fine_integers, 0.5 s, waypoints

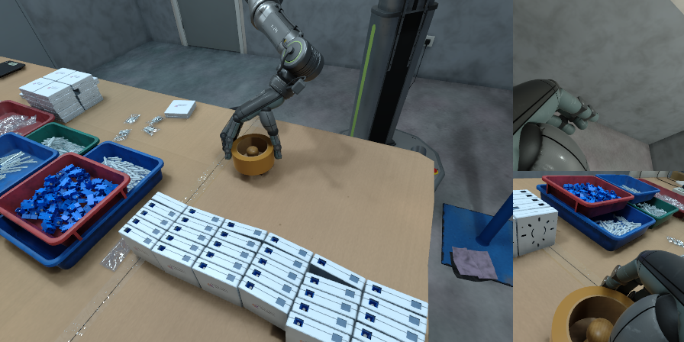R 354 -763 62, 29 -15 -94, -35 -94 4, 106, tips 17 -8 148, 25 118 149, 5 114 149, -15 111 145, -33 112 128. L 607 572 281, 68 -64 -36, -56 -77 31, 114, tips 18 13 147, 25 -124 148, 5 -124 149, -15 -125 145, -33 -123 122. Camera 880 -879 519, -70 16 -69, 29 95 -7
35393,-76311,6216,29573,-5176,4818,10581,1713,-767,14786,2501,11777,14915,476,11410,14938,-1502,11060,14483,-3274,11229,12765,60732,57172,28135,21463,-4483,12904,11420,1790,1258,14702,2510,-12407,14843,475,-12448,14911,-1495,-12530,14465,-3344,-12295,12239

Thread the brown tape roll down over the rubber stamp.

35391,-76260,3056,29542,-5178,4856,9018,1628,1343,15075,2411,10358,15093,453,10418,14911,-1458,10681,14510,-3272,11244,12791,60700,57201,28136,21445,-4482,12921,11420,1790,1258,14702,2509,-12407,14843,475,-12448,14911,-1495,-12530,14465,-3344,-12295,12239
